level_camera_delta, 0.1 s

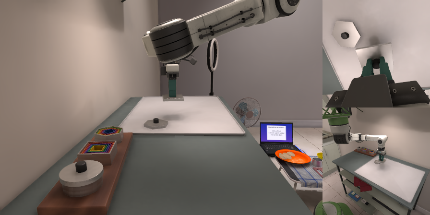R 42 178 939, 0 100 0, -2 0 100, 20. Base. Camera 289, -1 25 97, 100 3 0

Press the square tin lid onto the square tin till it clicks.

R475498452500500500490 B500500500
